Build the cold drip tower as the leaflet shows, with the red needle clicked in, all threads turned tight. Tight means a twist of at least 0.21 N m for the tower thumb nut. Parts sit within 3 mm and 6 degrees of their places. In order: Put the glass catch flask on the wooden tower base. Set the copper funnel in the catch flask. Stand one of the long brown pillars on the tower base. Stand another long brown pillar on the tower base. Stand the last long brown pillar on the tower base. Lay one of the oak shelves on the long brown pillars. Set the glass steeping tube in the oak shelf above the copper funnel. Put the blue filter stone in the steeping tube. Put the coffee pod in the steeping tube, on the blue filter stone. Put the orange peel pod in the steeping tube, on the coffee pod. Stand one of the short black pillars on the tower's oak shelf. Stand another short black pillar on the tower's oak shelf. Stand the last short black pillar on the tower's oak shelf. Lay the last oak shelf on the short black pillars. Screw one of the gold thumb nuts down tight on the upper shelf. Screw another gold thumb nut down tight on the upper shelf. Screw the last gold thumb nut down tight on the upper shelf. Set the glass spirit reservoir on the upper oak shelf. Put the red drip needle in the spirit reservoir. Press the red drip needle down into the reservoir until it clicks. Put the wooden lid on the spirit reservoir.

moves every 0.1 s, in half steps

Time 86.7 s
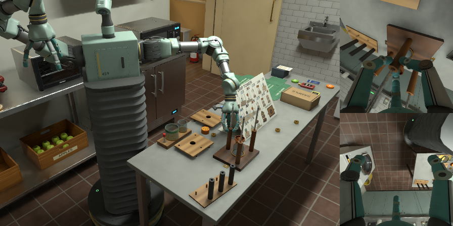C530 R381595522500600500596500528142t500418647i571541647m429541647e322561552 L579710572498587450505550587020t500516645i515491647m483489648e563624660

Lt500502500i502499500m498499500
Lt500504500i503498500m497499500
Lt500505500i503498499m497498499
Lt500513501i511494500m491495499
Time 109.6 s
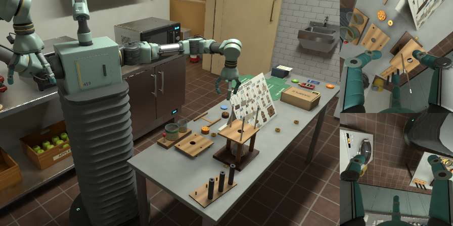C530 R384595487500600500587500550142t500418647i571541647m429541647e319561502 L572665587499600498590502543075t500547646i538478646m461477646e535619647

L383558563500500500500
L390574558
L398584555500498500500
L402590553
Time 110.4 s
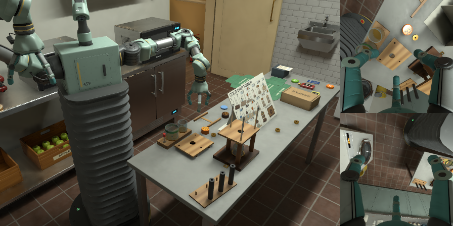C530 R384595486500600500587500550142t500418647i571541647m429541647e319561501 L538693605499600499590501544086t500551646i544475646m456474646e521615671

L408594550
L409596548500498500500
L417594545500498500500
L437588533
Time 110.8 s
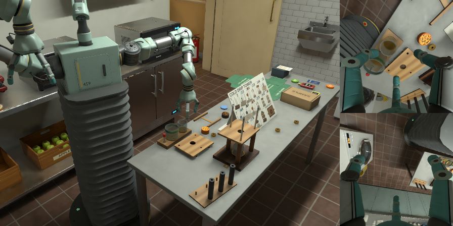C530 R384595486500600500587500550142t500418647i571541647m429541647e320561501 L523710613500600500589500545086t500551646i544475646m456474646e520615674

L459574520
L481548510
L490524505
L497508503
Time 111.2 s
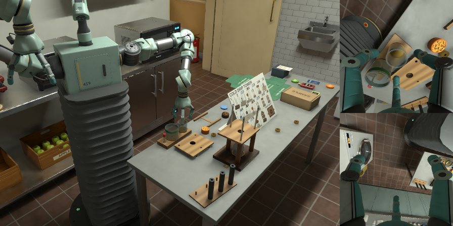C530 R384595486500600500587500550142t500418647i571541647m429541647e320561501 L519720616499600500589501545086t500551646i544475646m456474646e522617671

hold
hold
hold
hold
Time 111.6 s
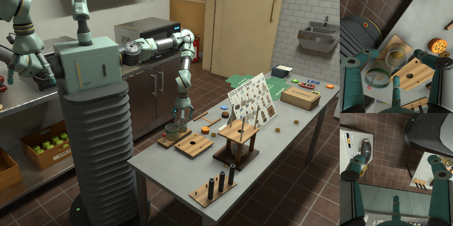C530 R384595486500600500587500550142t500418647i571541647m429541647e320561501 L519720616499600500589501545086t500551646i544475646m456474646e522617671

hold
hold
hold
hold
L500498500
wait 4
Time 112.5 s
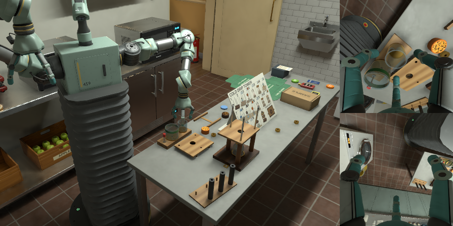C530 R384595486500600500587500550142t500418647i571541647m429541647e320561501 L519720616499600500589501545086t500551646i544475646m456474646e522617671

L497506500500500497500t500495500i495502500m504503500
L496514499
L496522499t500495500i495502500m504503500
L497526500t500495500i496503500m505502500
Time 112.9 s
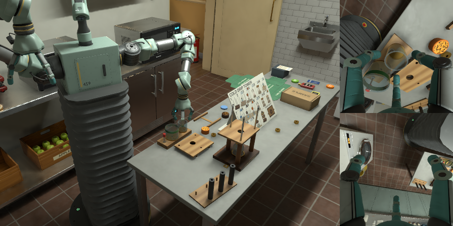C530 R384595486500600500587500550142t500418647i571541647m429541647e320561501 L519723615501600500589500545076t500546646i540477646m460477646e523618669

L497524500t500495500i496503500m505502500
L499520502t500496500i496503500m504502500
Lt500496500i496502500m504503500
Lt500496500i496502500m504503500
